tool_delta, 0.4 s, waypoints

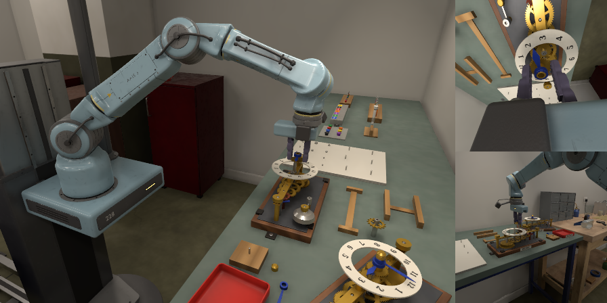R 194 321 684, 0 100 -2, -90 1 43, 28. Base. Camera 461, 0 41 91, 100 0 0

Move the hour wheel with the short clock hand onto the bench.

R631455547500500500472
